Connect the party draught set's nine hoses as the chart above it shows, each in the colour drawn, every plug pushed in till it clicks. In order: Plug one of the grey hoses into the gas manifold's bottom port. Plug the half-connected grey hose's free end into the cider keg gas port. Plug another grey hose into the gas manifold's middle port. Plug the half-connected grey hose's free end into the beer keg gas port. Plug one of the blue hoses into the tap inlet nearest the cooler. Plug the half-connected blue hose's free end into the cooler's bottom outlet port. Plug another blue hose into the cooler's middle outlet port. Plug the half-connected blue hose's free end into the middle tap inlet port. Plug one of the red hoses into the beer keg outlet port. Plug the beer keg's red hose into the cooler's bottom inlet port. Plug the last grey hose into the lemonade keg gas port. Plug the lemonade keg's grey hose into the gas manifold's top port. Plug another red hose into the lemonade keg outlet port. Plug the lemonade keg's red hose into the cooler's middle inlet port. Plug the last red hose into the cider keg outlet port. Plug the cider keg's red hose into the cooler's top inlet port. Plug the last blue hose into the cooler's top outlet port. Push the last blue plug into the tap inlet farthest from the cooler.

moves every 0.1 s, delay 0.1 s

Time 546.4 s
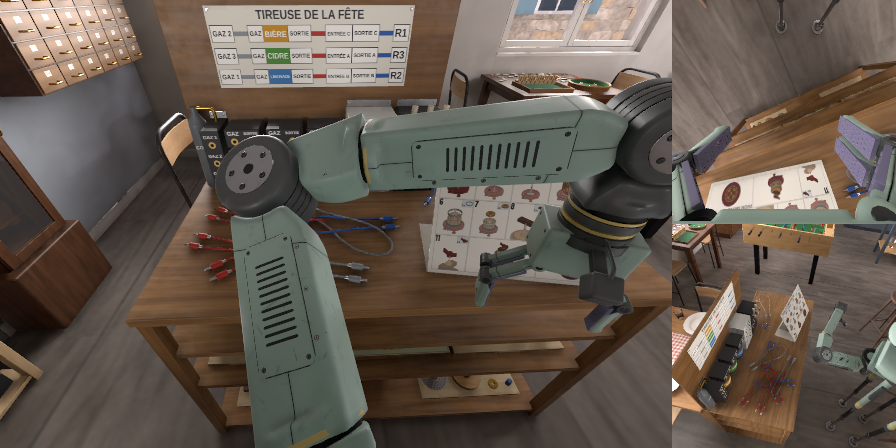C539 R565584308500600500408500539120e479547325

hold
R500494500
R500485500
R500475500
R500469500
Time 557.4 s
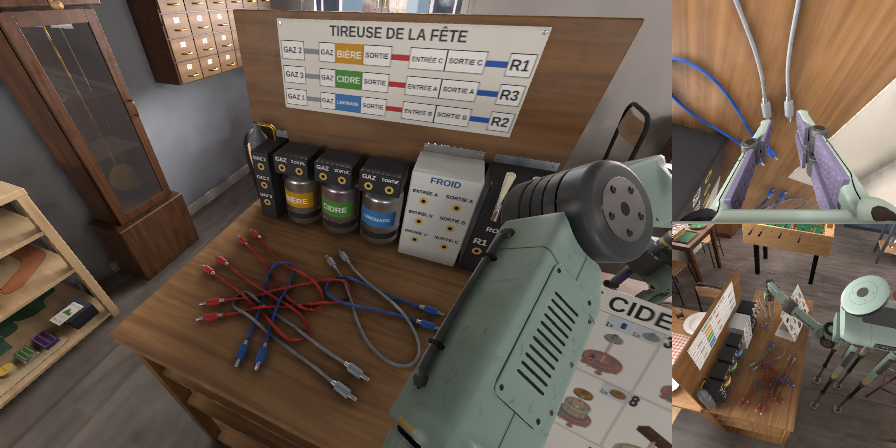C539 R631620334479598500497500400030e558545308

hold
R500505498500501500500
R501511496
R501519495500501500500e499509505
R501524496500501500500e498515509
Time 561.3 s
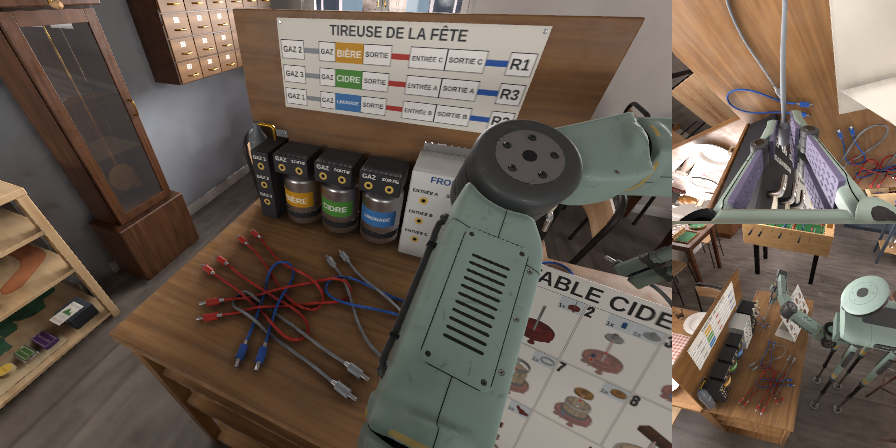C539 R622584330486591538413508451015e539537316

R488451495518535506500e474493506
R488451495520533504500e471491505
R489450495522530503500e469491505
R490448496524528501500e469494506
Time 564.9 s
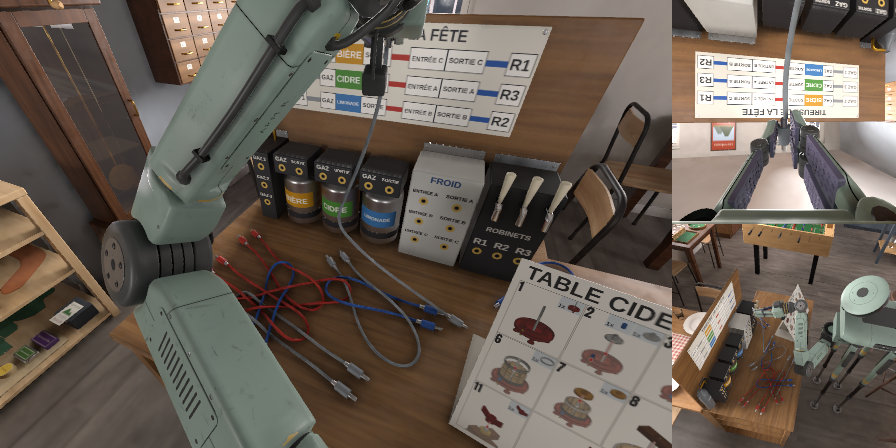C539 R512517369520537591402500521015e441565307

R452548516481493503500e474502470
R451549516481493502500e480505476
R451551517480493502500e483502477
R453549516481493502500e487503482
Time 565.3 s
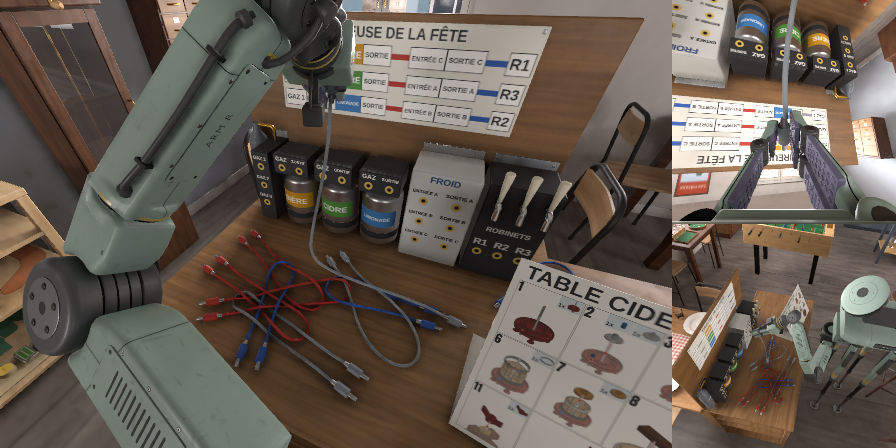C539 R492537376509560579401501511015e431566296

R460542513483494502500e493505491
R467537511485495501500e495500492
R474531509487496501500e496490490
R474529508488496500500e497494493
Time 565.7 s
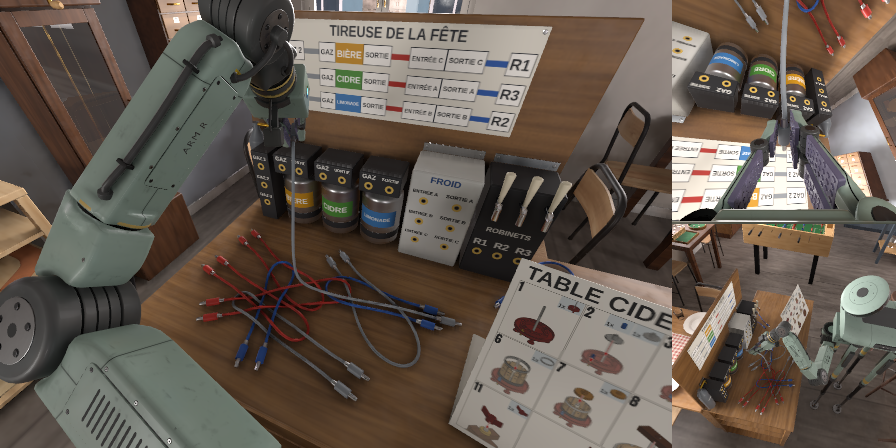C539 R476554381502577563400500503015e429566291

R469537511488497500500e498507499
R460551516488498501500e497519501
R454566524486503505500e500522506
R454575530485508509500e505520512
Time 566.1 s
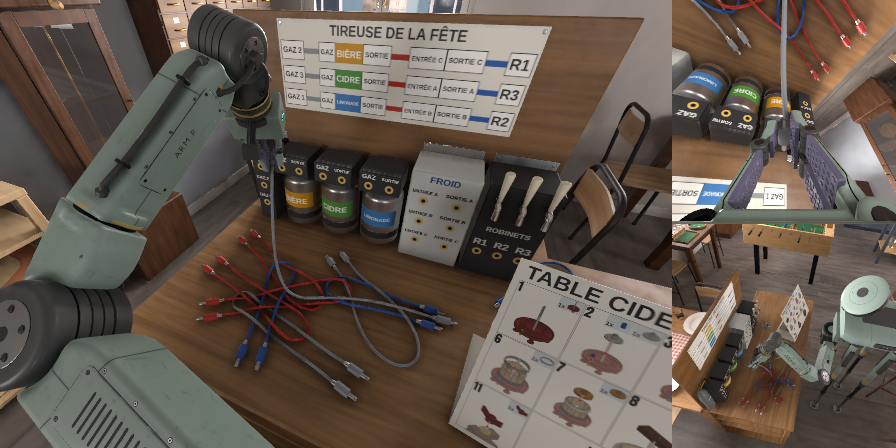C539 R462572387500587549400500500015e428571292

R460577535486512513500e510518518
R468569535489514515500e513513520
R473564534492516516500e514513520
R477560533495516516500e515517521
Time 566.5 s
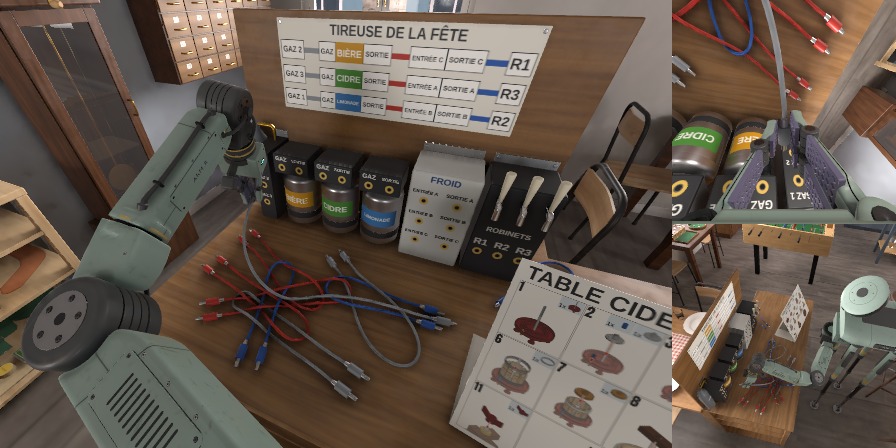C539 R446602401491595531403484519015e433577301

R485550534498513513500e517519523
R493539534499510510500
R500523529500506506500
R504512522
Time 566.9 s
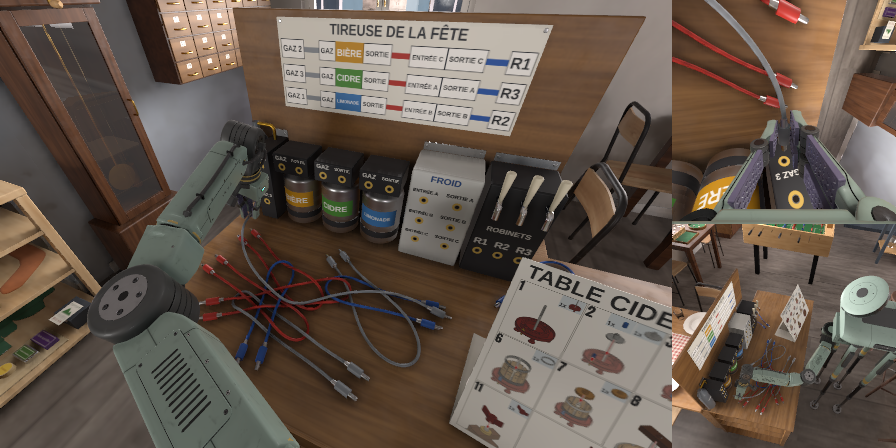C539 R440621414481594529411471536015e441583310

R504502513
hold
hold
hold
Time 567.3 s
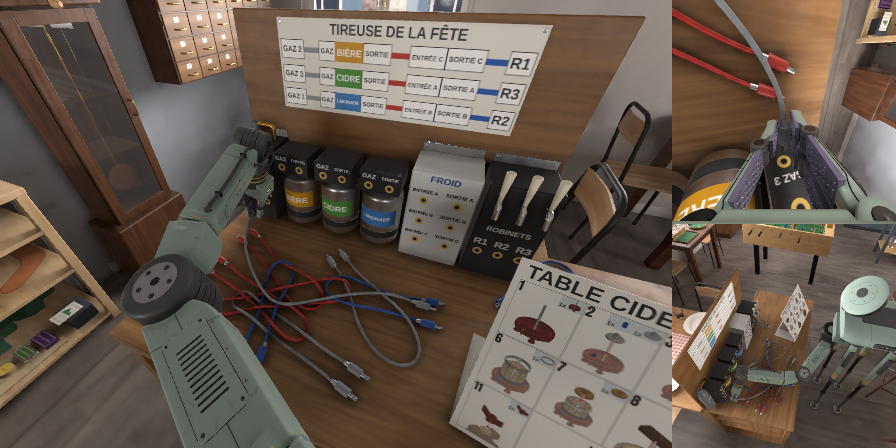C539 R441623419480593530412470536015e444583312

R501500500
hold
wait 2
R502498504
R503497508
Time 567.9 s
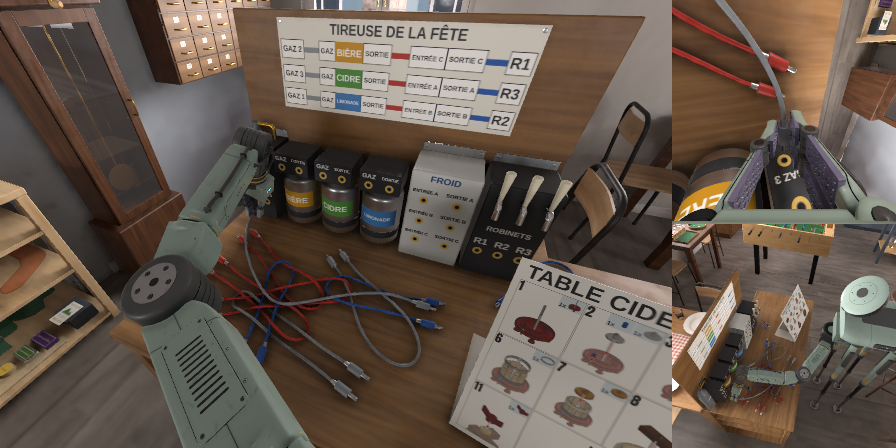C539 R442623419480593530412470536015e444583312

R505498510500501501500
R504499509
R503500508
R502500507
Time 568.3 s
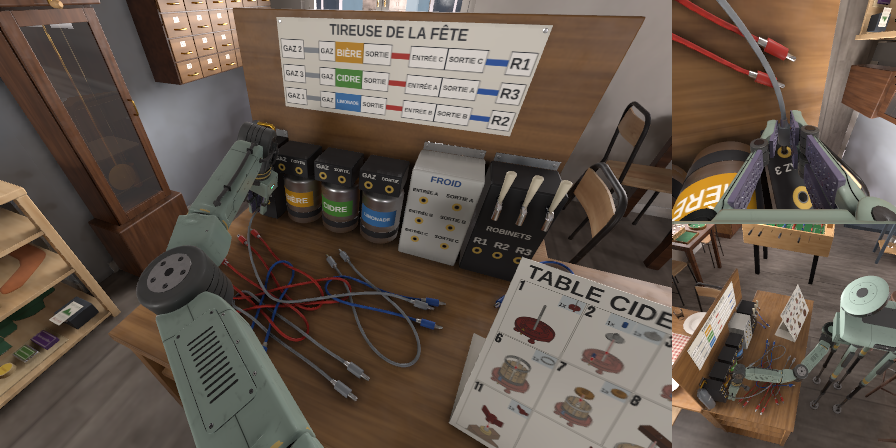C539 R443622423480593530412469537015e448582316

R503500506
R503500506
R502500505
R502500504501500500500
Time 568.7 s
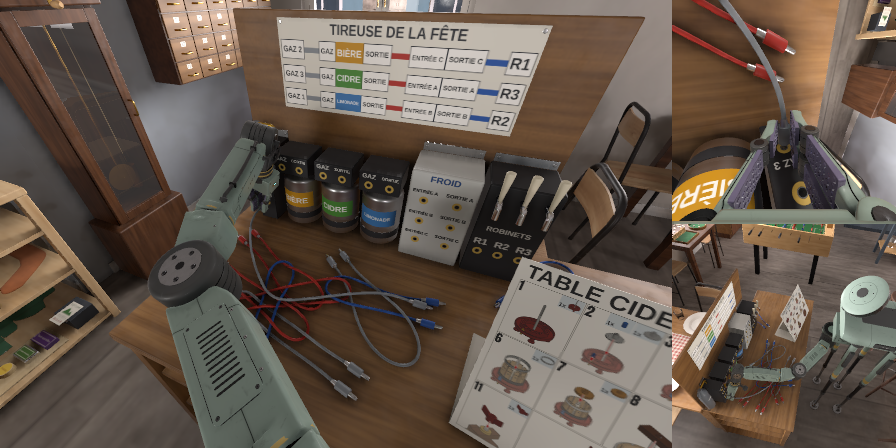C539 R444622425480593530412469537015e450581318

hold
hold
hold
R502500505
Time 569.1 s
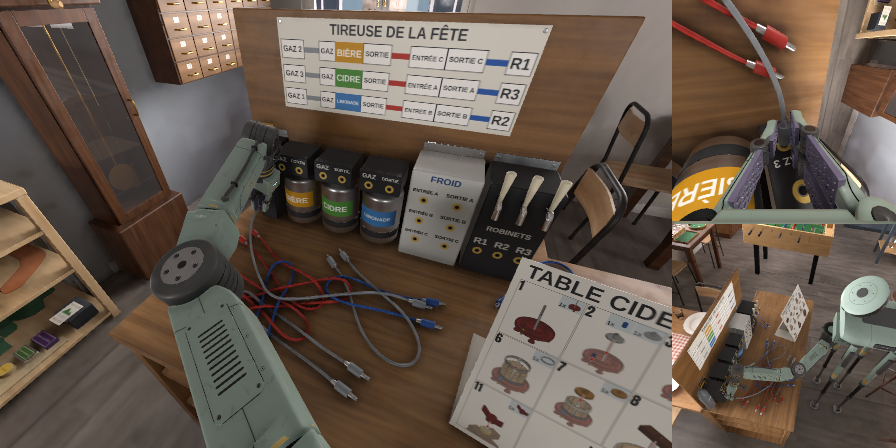C539 R444622425480593530412469537015e450581318

R504500509
R505500512
R506500514
R506500513
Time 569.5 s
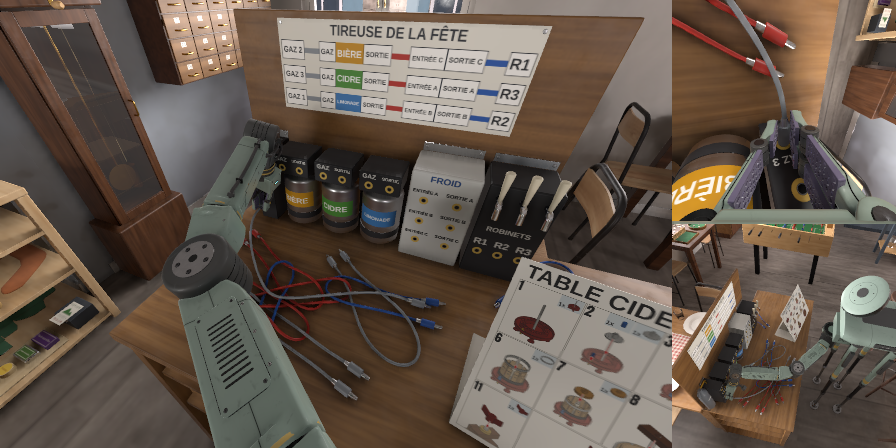C539 R445622427480593530412470537015e454581320

R504500509
R502500504
R500500500
R500500499
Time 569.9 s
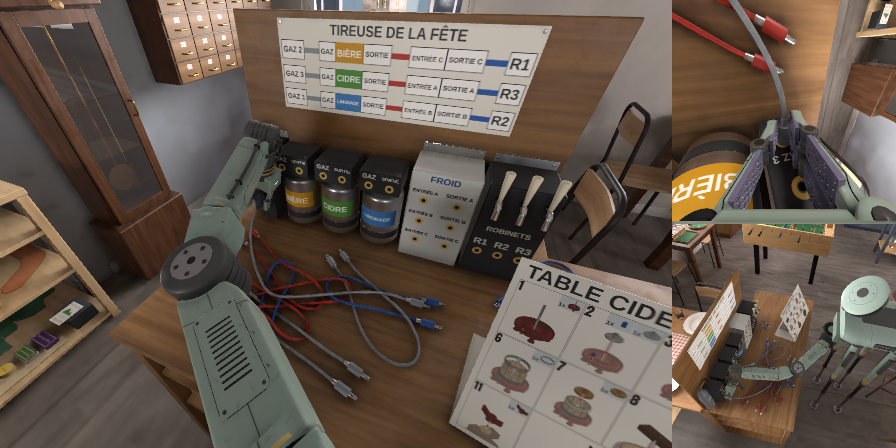C539 R445622427480593530412469537015e453581319

hold
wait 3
R500500499
hold
hold
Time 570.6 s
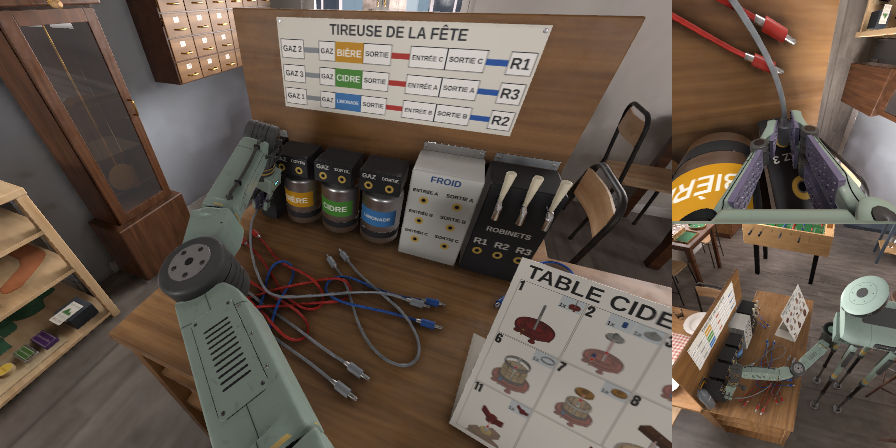C539 R445622427480593531412469537015e452581319

R500500498499500500515
hold
hold
hold
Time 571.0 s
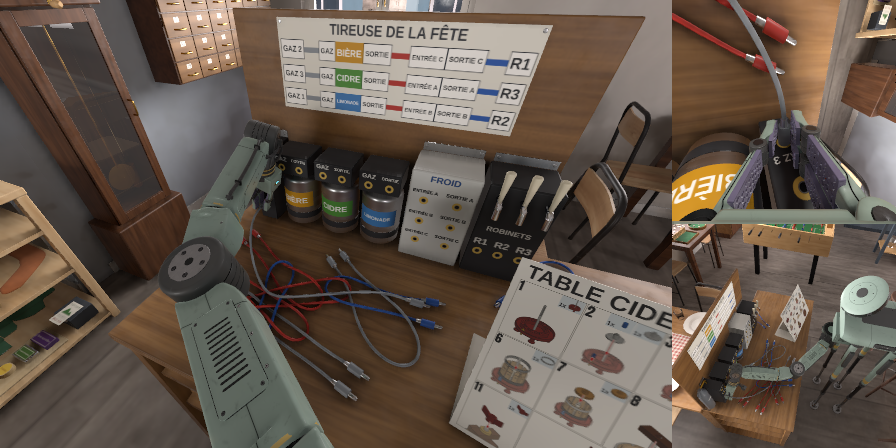C539 R445622426480593530412469537022e452581319

hold
hold
hold
hold
R502489493e493494495
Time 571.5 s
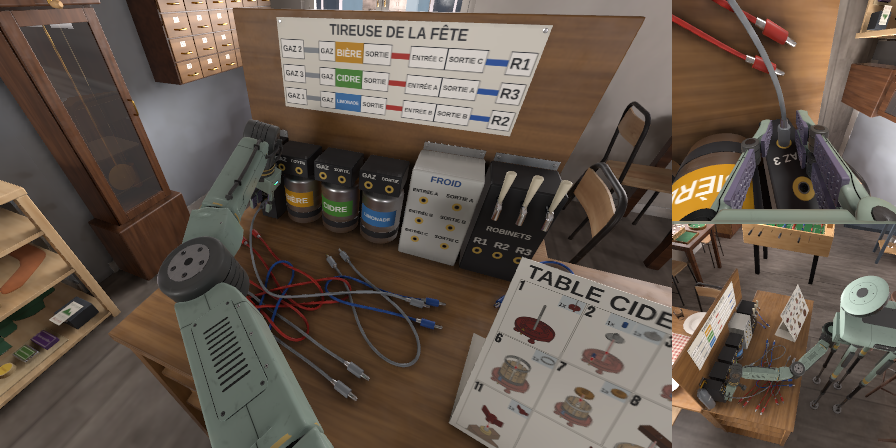C539 R445622426480593530412469537030e452581319

R506479485500502499500e484490487
R517476474499508498500
R530483466498515497500
R542492462496520497500
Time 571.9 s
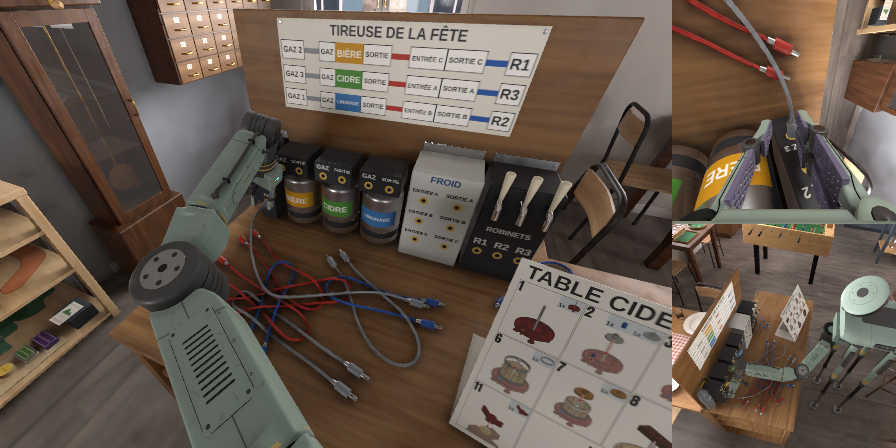C539 R451614417484594531416471546030e444579312

R548499460495524497500e480508481
R550503461494525497500e487507487
R551504461493526497500e491508490
R551505462493526497500e495509494
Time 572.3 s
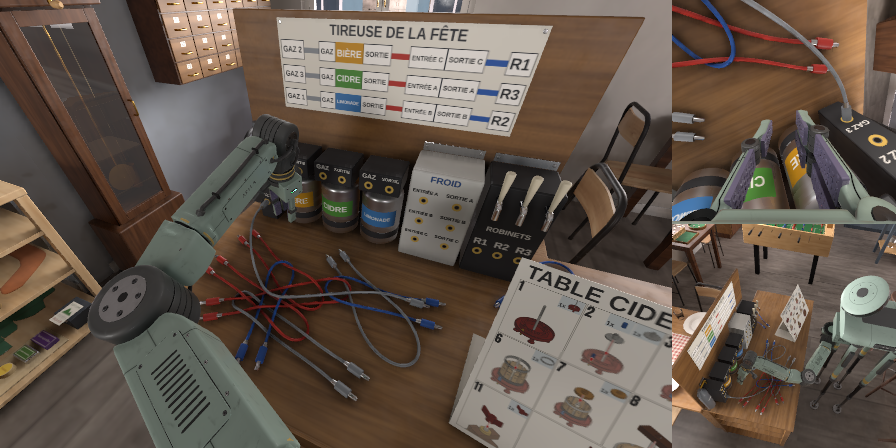C539 R469614403496596529433476570030e438582306

R552504463493526498500
R552504462493526499500
R552504463493526499500e504506504
R552505463493526499500e507505507
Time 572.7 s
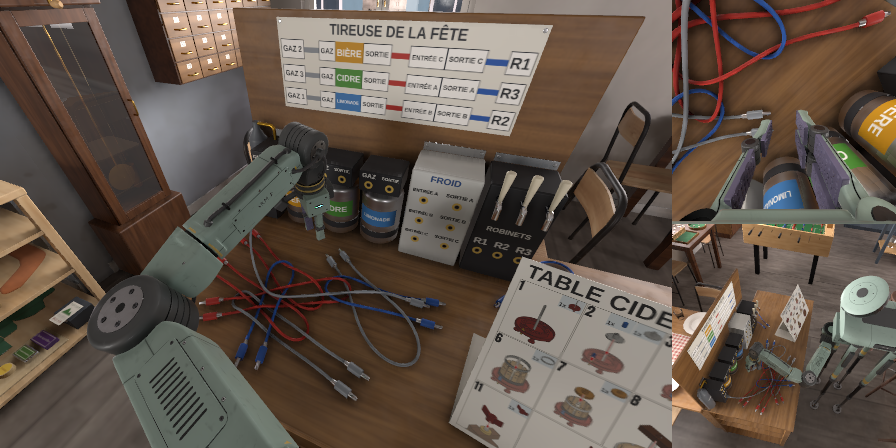C539 R492616386507598519466484593030e437586305

R553504463493527500500e508494509
R553505464494526501500
R553505464494526502500e513488515
R555505463494527502500e518489518
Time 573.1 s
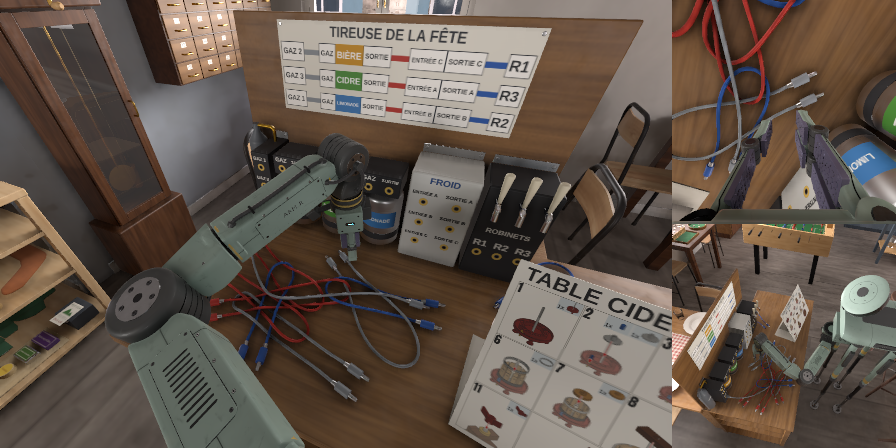C539 R514618370510599508503492600030e442584310

R552505464494525502500
R546507469495522502500
R537511474496518502500
R522513485498511501500
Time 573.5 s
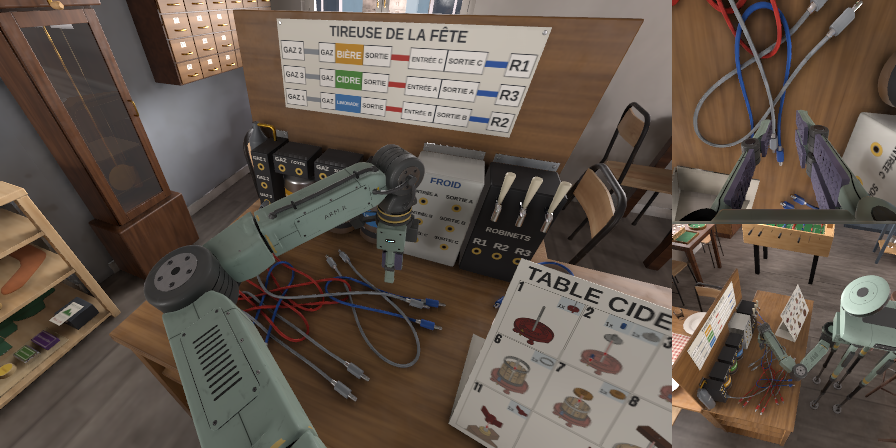C539 R532621357507600499534499594030e451583318

R510514493499505500500
R502510499
hold
R500500500
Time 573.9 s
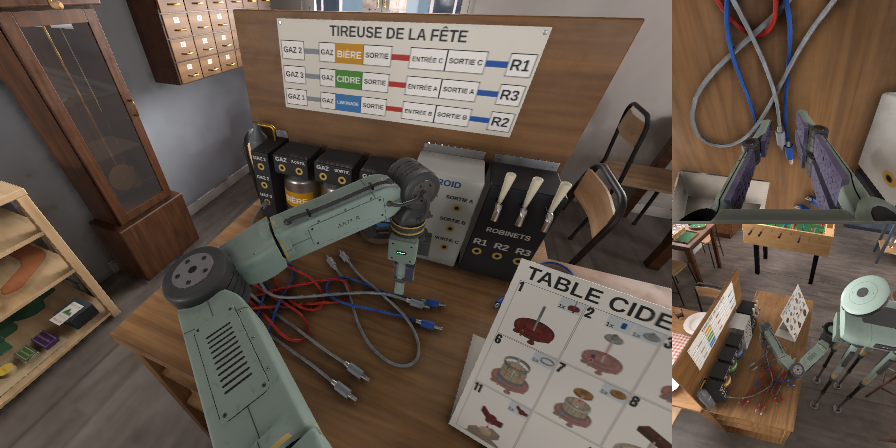C539 R535625356506600498538500592030e452586319

hold
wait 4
R497507498501498502483
R495514496501496504500
R495518496501496504500e494482497
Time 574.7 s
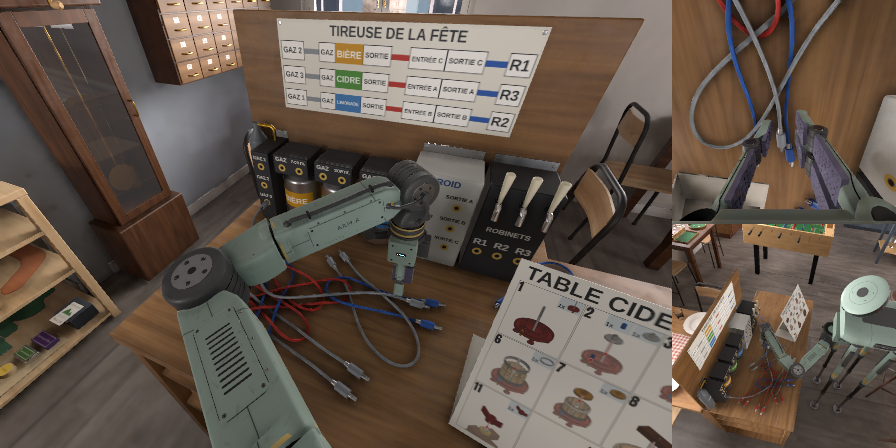C539 R534628355504600499535500593023e451586318

R497518497501497503500e494482497
R498514499e496493498
R500510499
R500504500
